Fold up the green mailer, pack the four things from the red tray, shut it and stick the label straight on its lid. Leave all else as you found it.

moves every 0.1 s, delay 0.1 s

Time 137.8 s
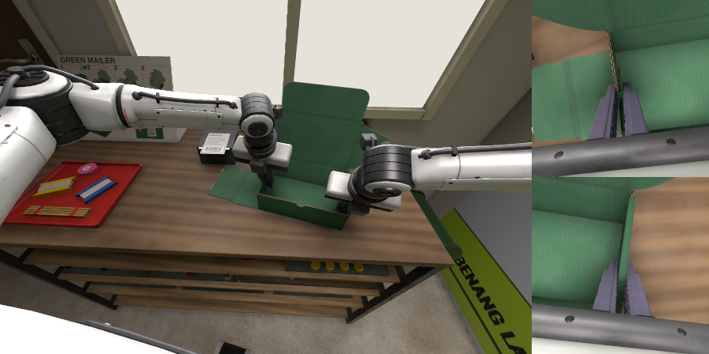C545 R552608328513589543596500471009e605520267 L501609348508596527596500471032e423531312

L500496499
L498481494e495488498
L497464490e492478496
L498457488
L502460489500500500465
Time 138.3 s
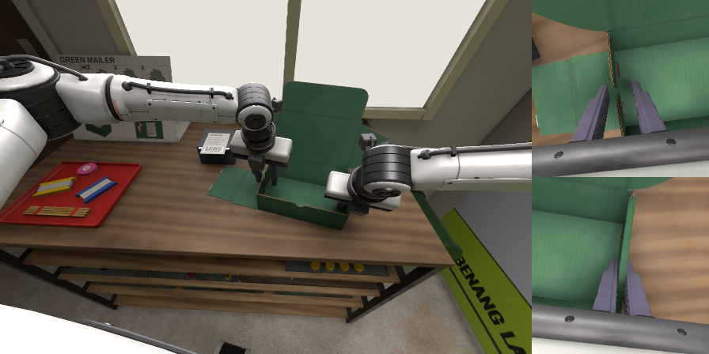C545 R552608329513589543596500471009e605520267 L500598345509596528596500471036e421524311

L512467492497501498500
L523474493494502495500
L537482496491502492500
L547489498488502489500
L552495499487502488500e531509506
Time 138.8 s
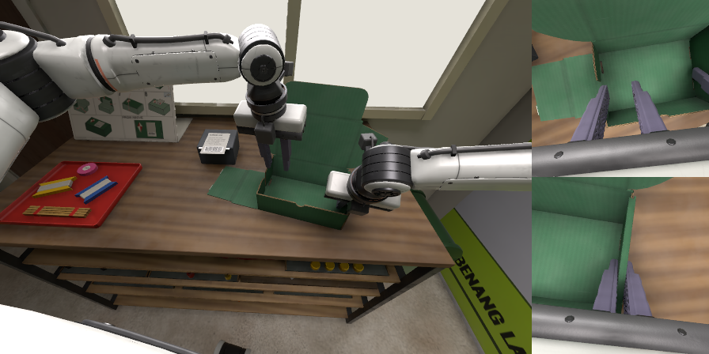C545 R552608329513589543596500471009e605520267 L513583341518597517594488469036e429522312

L554498498488502488500e532510504
L555502497490502489500e536515503
L554508495491502490500e537517501
L553511494492502490500e537517499
L549512494492501491500e535517496
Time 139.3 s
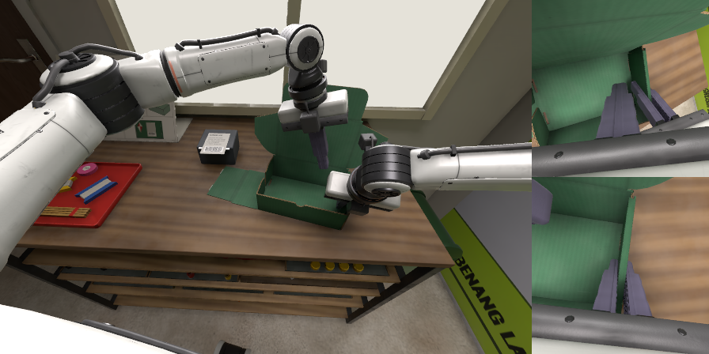C545 R552608329513589543596500471009e605520267 L542584339537593495588463471000e450530313

L533515496495500494500
L515518498
L505517500501500499500
L502516500
L500515500
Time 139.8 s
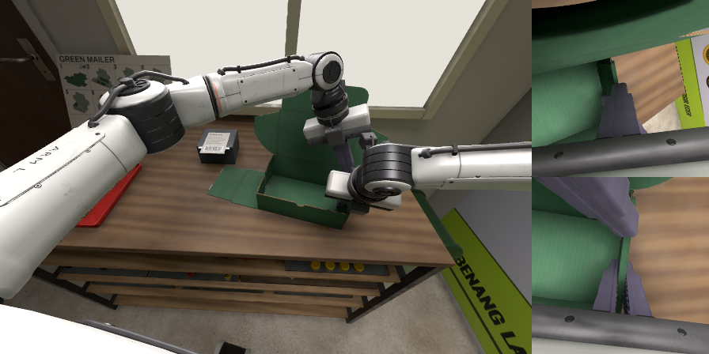C545 R552608329513589543596500471009e605520267 L554591338544589489585455472000e457536312

R500502500499500500510 L498514500
R500502500499500500504 L498513500
L498514500
L497516499
L496519499
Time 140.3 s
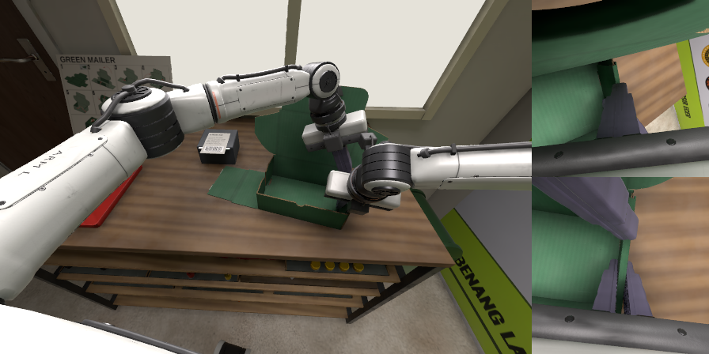C545 R552608329513589543596500471016e605520268 L555593338546588489584453473000e456537313

L495520499
L495521499
hold
L496519499
L498506499
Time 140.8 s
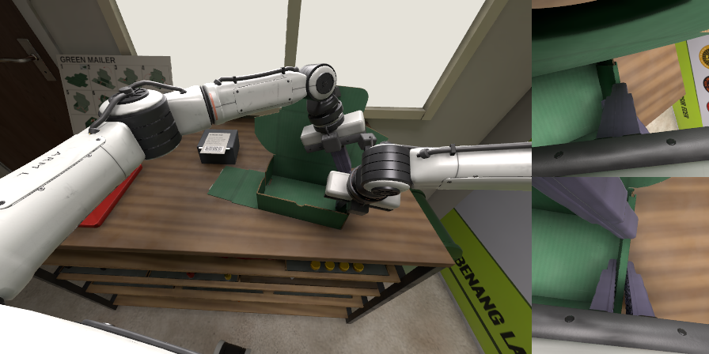C545 R552608329513589543596500471013e605520268 L554593338547588490583452473000e455538313

L500494500
L501491500
hold
hold
hold
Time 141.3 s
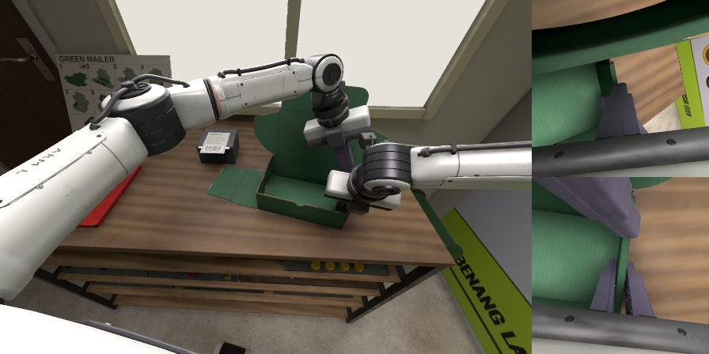C545 R552608328513590542596500471013e605520267 L554590337544589489585455473000e457535312

hold
hold
R500500499 L500499500
R500500498
hold
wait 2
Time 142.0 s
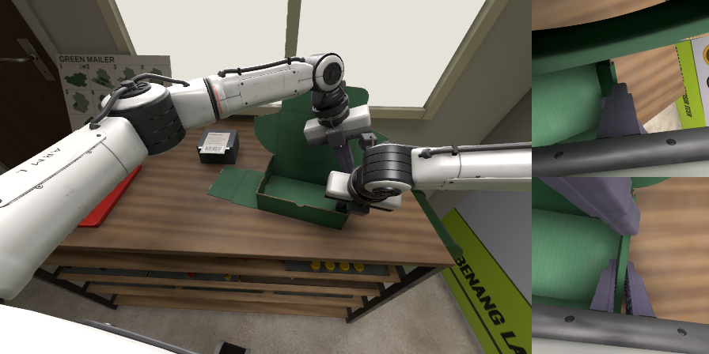C545 R552608328513590542596500471013e605520267 L554590337544589489585455472000e457535312

R501500500500500500493
hold
hold
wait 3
L499503500
L497508500500499500500
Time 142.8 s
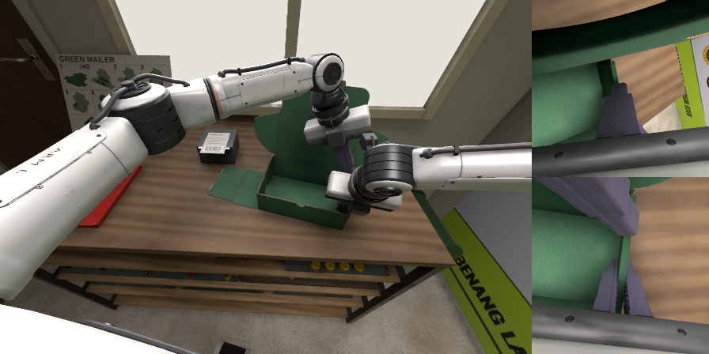C545 R552608328513590543596500471009e605520267 L554591337544589489585455472000e457535312

L497511500
L498512500
R500500500500500500504 L499510500
L498510500
hold
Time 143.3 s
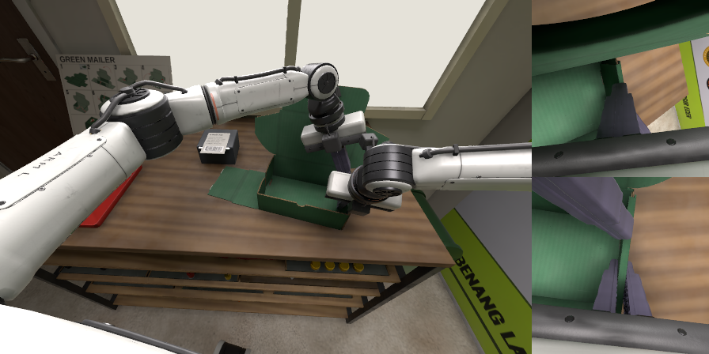C545 R552608328513590543596500471009e605520267 L554593338545589490585454473000e455538313

hold
hold
hold
R500501501 L498511500
L497513499e499501500
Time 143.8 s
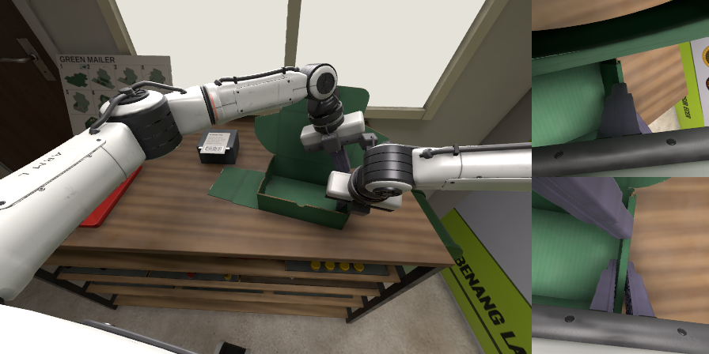C545 R552608328513589543596500471013e605520267 L553594338545589490584454473000e455538313

L496515499e498502500
L496517499e500503500
L496518499
hold
L497511499
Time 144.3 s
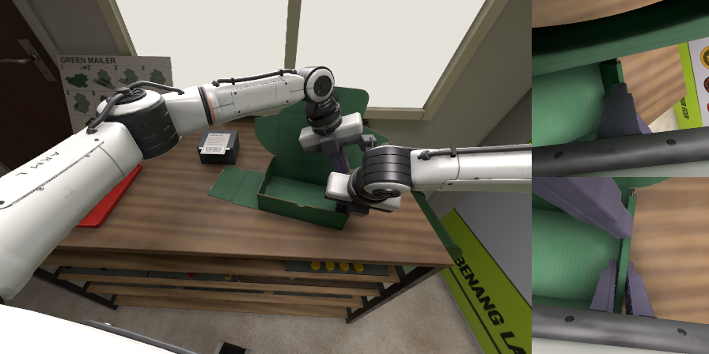C545 R552609328513589543596500471013e605520268 L553594338547588490584452474000e454538313

L499497500
L501488500
L502488500
L501495500
hold
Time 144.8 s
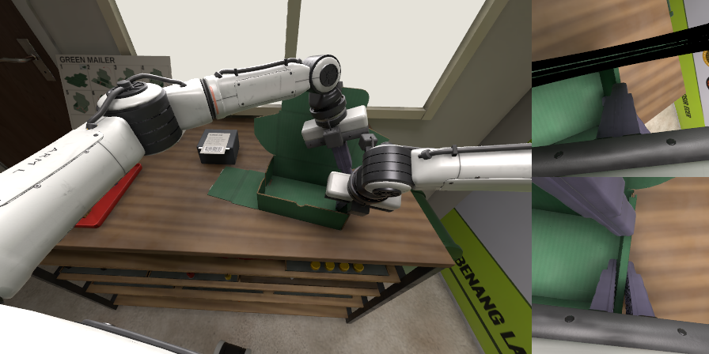C545 R552609328513590543596500471013e605520267 L553591338544589490585455473000e456535313

hold
L489485500
R500500500500500500487 L476473500500500499500
L460479503499499497500
L448493505498499495500e442504503
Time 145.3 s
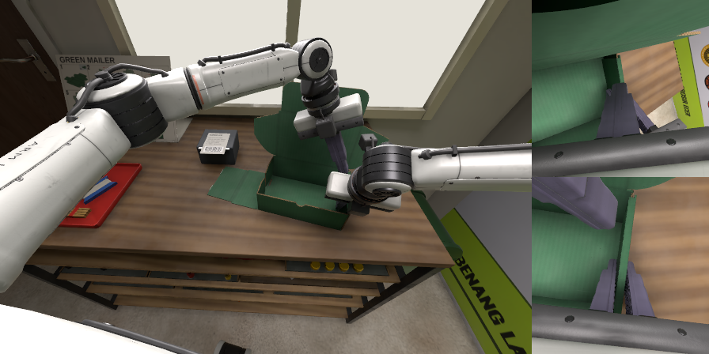C545 R552609328513590543596500471013e605520267 L544583338546588490585454474000e445533314

L442500506497499493500e435509498
L440501506497499493500e436510492
L440501506497499494500
L440501506497499494500
L439501506497499494500
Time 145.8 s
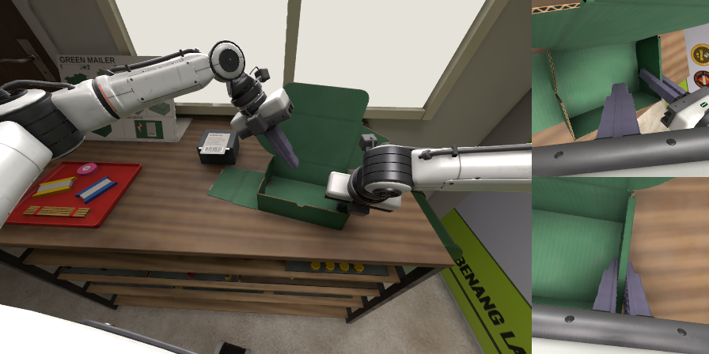C545 R552609328513590543596500471009e605520267 L511583341557581488579442478000e411538308

L439501506497499494500
R503500498501499502500 L440501506497499494500
R506501497501498504500 L440501506497499494500e464503475
R507501496501498505500 L441501507497499494500
R506501496501498505500 L441501507498499495500
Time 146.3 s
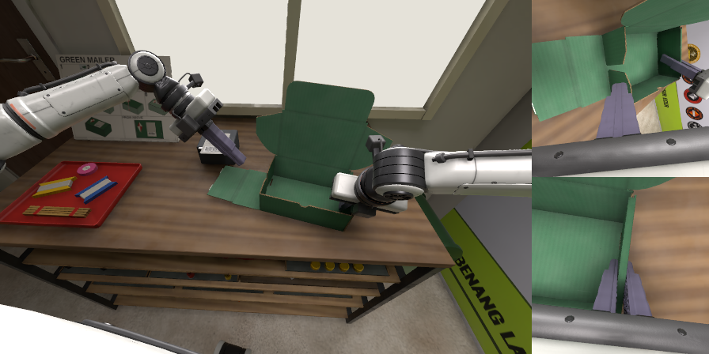C545 R554609327508589544596505473009e610521263 L478583345567573486571432483000e389542294

R506501496501498505500 L444503506498499495500
R507501496501498505500 L450506505497499494500
R507501496501498504500 L467515503498499496500
R506500496501498504500 L485525501499499498500
R506500496501498505500 L503532498
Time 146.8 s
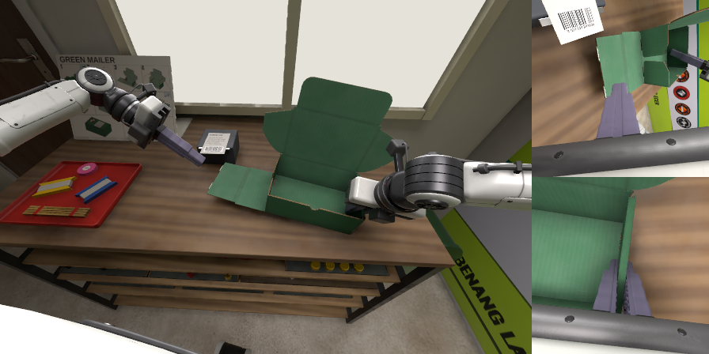C545 R557609325498589546596514477009e618523255 L457589347573567485565425487000e381545286

R506500497501498505500 L516534497e504507503
R504500498 L523530495
L525523495
R500501500 L520511496
R500502500 L513499497
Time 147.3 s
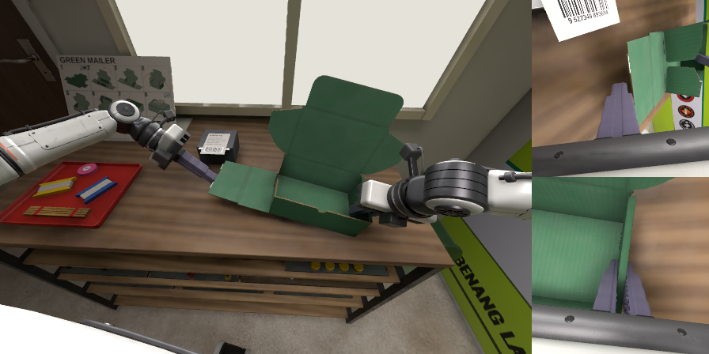C545 R559609324494588547596518479009e621524251 L467603345573567485565425487000e384550288

R500502500500500498500 L508494499
R500502500499500497500 L507494499
R499502500499500495500 L507493499
R499502500499500494500 L508492498
R499502500499500494500 L510492498
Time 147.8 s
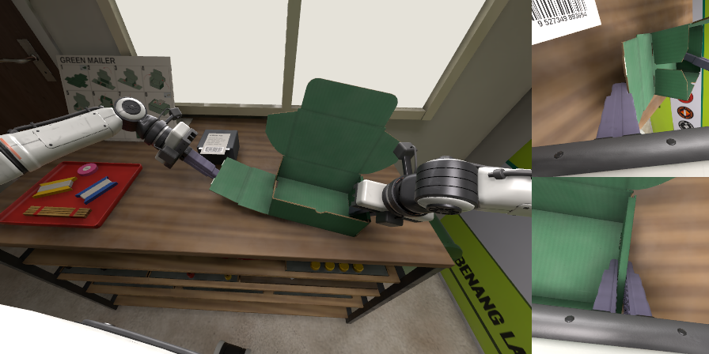C545 R559609324500589546597511479009e618523255 L471599344573567485565426487000e384549289

R499502500499500494500 L511491498
R499502500499500494500 L513491498
R498503500499500494500 L514492498500500500525
R499505500499499496500 L514493497500500499500
R499508500500499498500e495499505 L513496497500500498540
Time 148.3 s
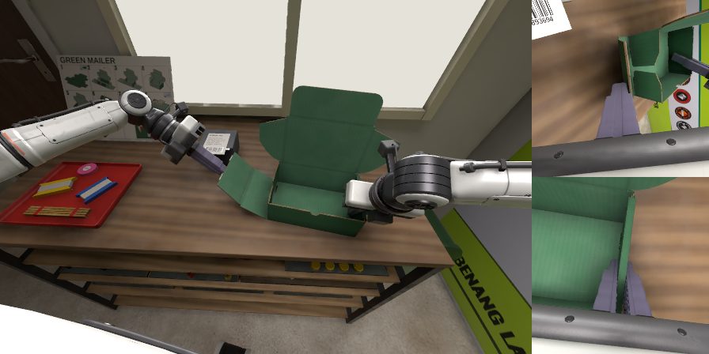C545 R558609324509590544598501479009e613521260 L478595343573567485565425487000e386548291

L511503498499500499540
L510509499499500499540
L513507498500500500540
L517503497500500500537
L515501498e505498505
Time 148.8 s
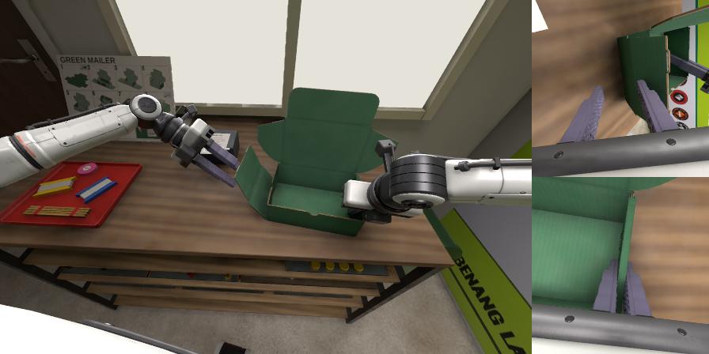C545 R558609324510589544598500479009e612520261 L485597341574565485564424487070e388550293

L510501499
hold
hold
hold
L510499500500501499497
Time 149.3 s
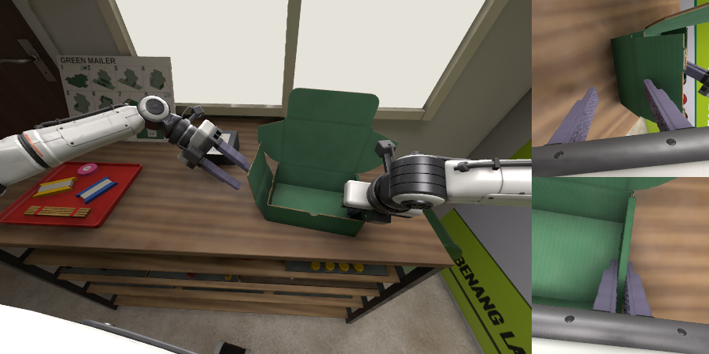C545 R558609324510589544598500479009e612520261 L487597341574565485564424487070e389549294

L520497499500501499494
L524496498
L523495497500500500500
L522496497500500501500
L522496497500500502497
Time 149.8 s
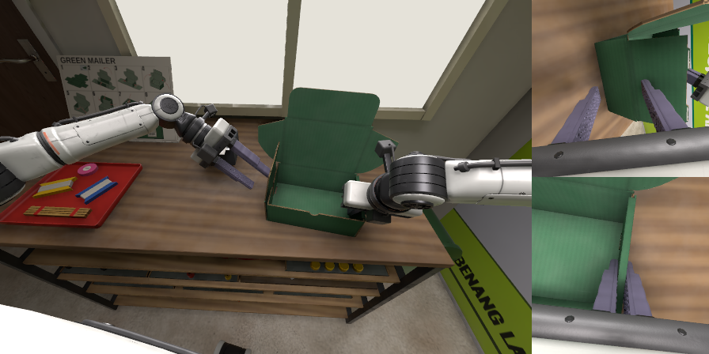C545 R558609324510589544598500479009e612520261 L499595339574565484564424486064e394550298

L522497496501500504500
L522497495501500505500
L521499495502500509500e518486514
L518502496502500513500
L511504498503500516497
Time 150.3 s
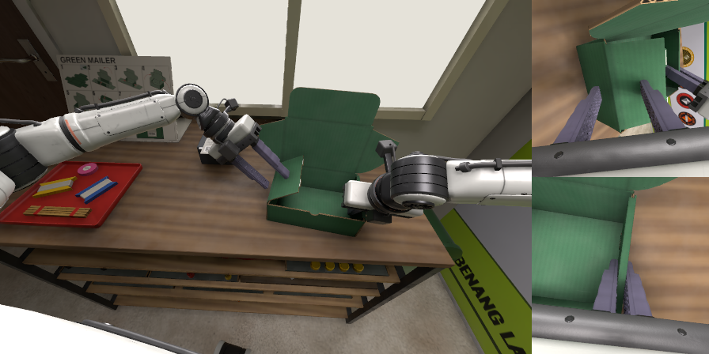C545 R558609324510589544598500479009e612520261 L509593337564576486574435484061e403544305

L505507500504500518495
L503509500506499518500
L503511500508498517496
L502513499511497515500
L502515498512497513492
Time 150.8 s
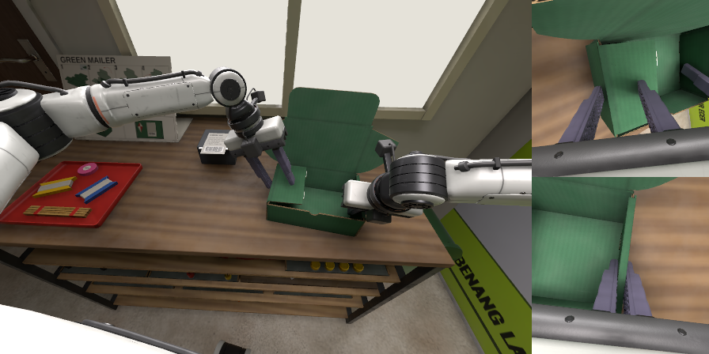C545 R558609324510589544598500479009e612520261 L510596337536593500592465480053e415534310

L501517497513497511500
L502519496514497510500e516491504
L500522495515497509500e517494504
L499524495515498509491e517498504
L498523495516499508500e518501504
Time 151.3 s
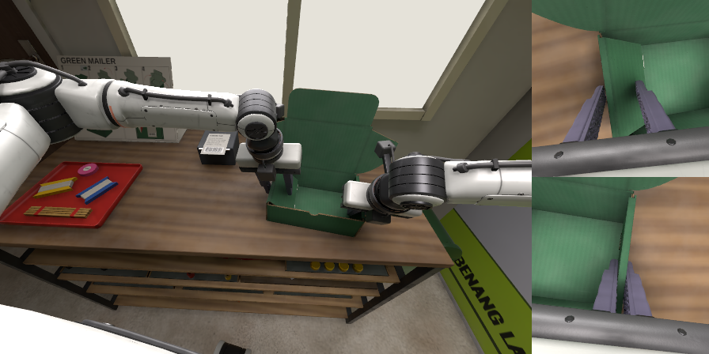C545 R558609324510589544598499479009e612520261 L508604336515594530598491480040e424529313

L499522495515500506496e518503503
L499516497508500503500e511505502
L499510499501500500482
L496504501499500499500
L496504500499501500490
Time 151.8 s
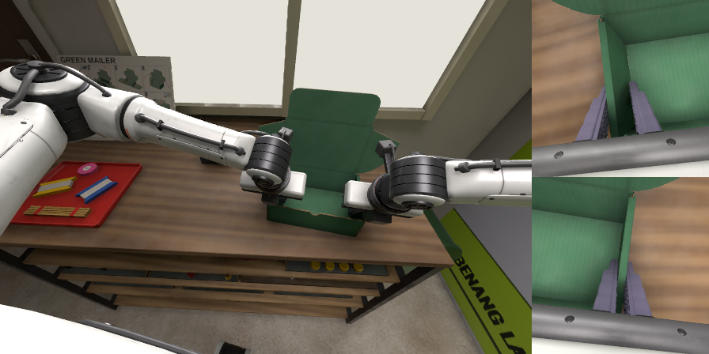C545 R559609324510589544598499479009e613520261 L507608335510589545598500480026e428530313

L495504501499500501490
L494503501499500501490
L494503501499500502490
L495503501499500502490
L496503501499500502490
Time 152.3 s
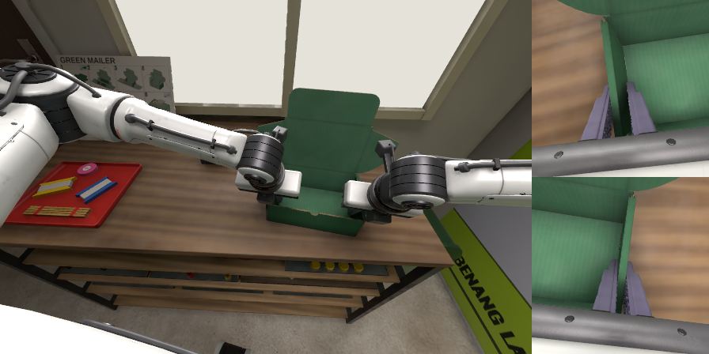C545 R558609324510589544598500479009e612520261 L505608335511589544598498479019e425530313

L497504501500500502490
L497504500500500503491
hold
hold
R498508499499500501527 L499504500
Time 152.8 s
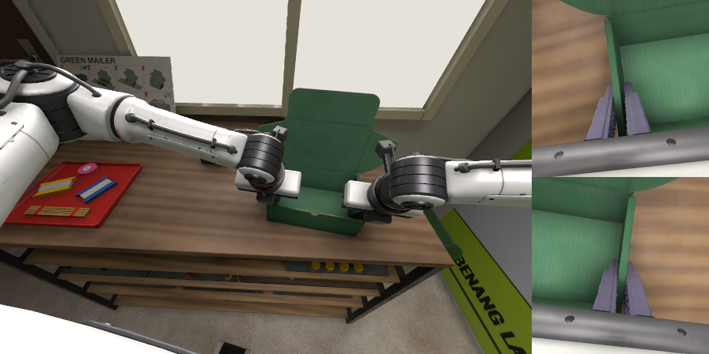C545 R558609324510589544598499479009e612520261 L505608336510589544598499480013e426530313

hold
L499504500499500501492
hold
L499503500499500500497
hold
R500497499
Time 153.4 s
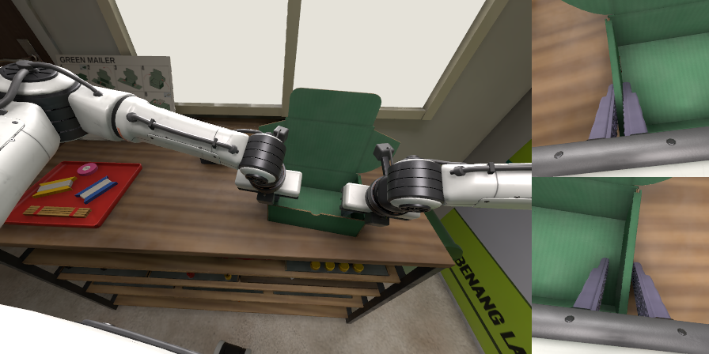C545 R558611324509589544598500479036e612521261 L505608335509589544598500480009e426529313

R499482492
R496465484
R493458482
R491461486499500500464e500477490
R485467498497499504500e496482496 L499503500499500500505
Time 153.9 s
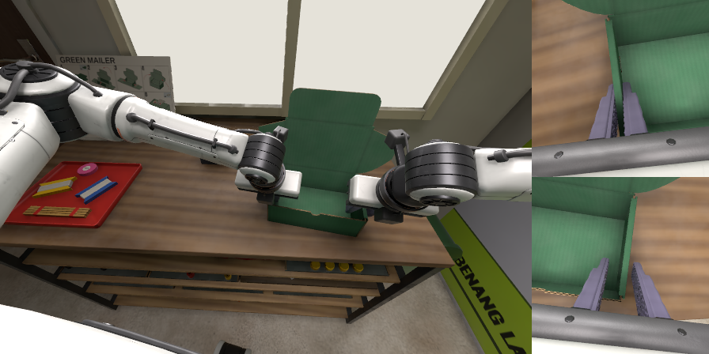C545 R556596317509589544598501479036e614512256 L505608335509589544598500480009e426530313

R477473510494498509500e494491502
R468479523492497513500e489499512
R462485532491496515500e484506520
R459490535491496516500e479512526
R457494534491497516500e476517528
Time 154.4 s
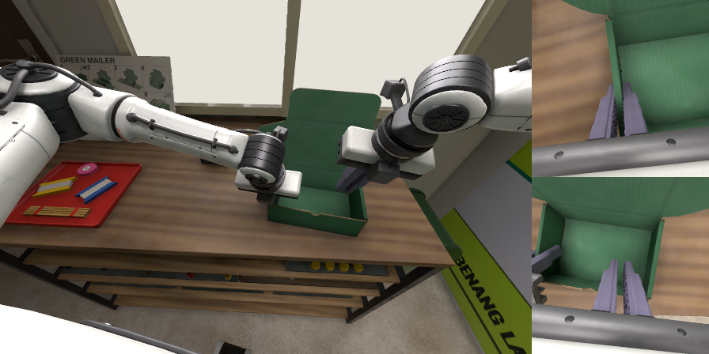C545 R540583327488594531597518482000e606512263 L505608335509589544598500480009e426529313

R454499530492497515500e473519528
R451505526492497515500e470521527
R449510524493497514500e467525526
R451513521493497513500e465525523
R467516513496498508500
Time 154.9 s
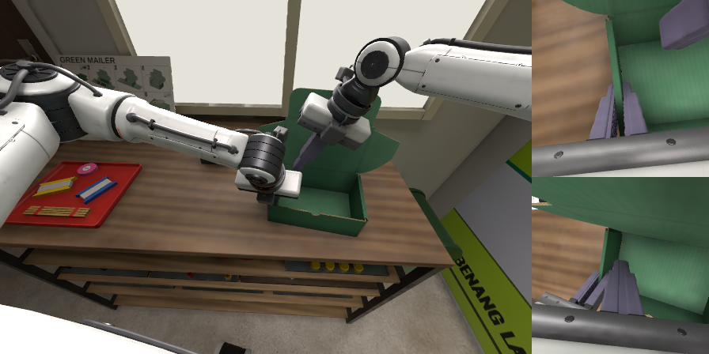C545 R513585342461591514590541483000e588524278 L505608335509589544598500480009e426530313

R485518505
R496518501
R499517500
R500515500
R502514499 L499503500499500500510
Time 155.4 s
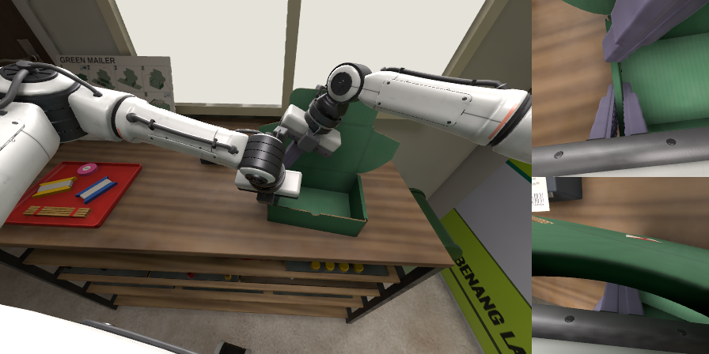C545 R507593344457589512588545483000e586529280 L505608335509589544598500480009e426530313

R502513499 L499503500499500500504
R502513499499500499500
R503514499
R504517498
R504518497
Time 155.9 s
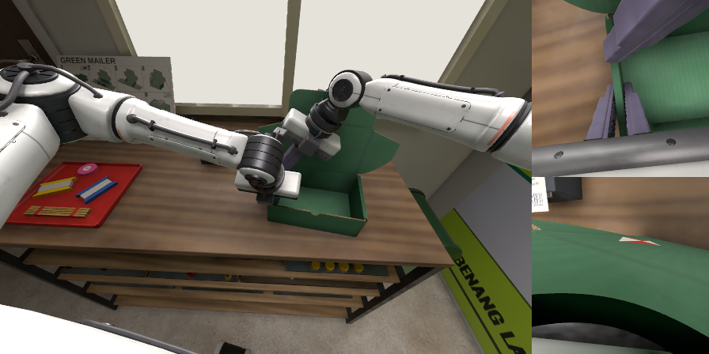C545 R507594345455588512587547483000e587531280 L504609335509589544598500480013e426530313

R503519497
hold
R503517497
R502504499
R500492500
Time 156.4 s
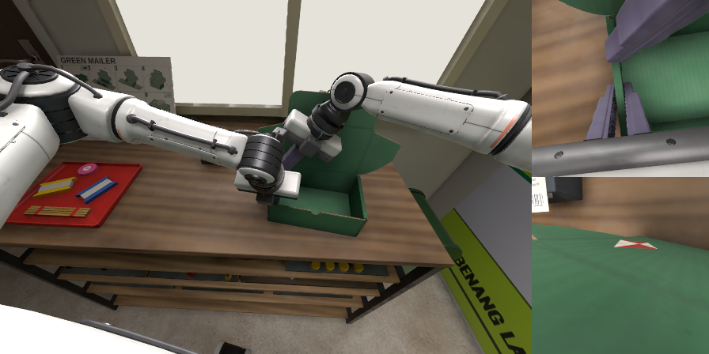C545 R507594344455588512587547483000e587531280 L504609335509590544598500480013e425530313

R499489501
hold
hold
hold
R513488494502500500500e516490492
